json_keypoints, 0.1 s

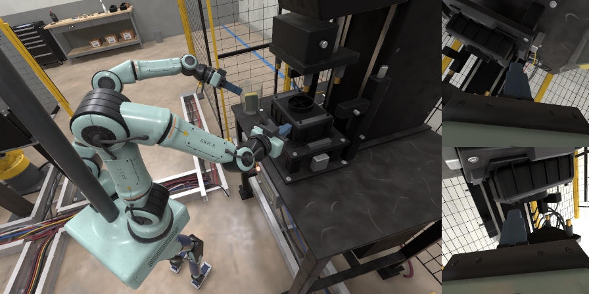R 344 -465 206, 94 -27 -21, 29 95 8, 0. L 508 -214 209, 31 -78 -55, 76 54 -35, 0. Camera -156 -587 628, 57 45 -69, 50 -85 -14
{"right": {"points": [231.1, -433.3, 230.3, 341.3, -474.7, 204.7, 347.0, -455.7, 206.4]}, "left": {"points": [471.1, -120.1, 274.3, 515.6, -208.2, 205.3, 500.3, -219.1, 212.3]}}

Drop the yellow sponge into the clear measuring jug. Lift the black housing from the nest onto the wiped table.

{"right": {"points": [233.6, -477.1, 222.4, 338.8, -525.8, 189.8, 346.1, -507.3, 191.9]}, "left": {"points": [492.3, -159.6, 237.2, 545.4, -254.5, 185.3, 528.8, -264.4, 190.3]}}
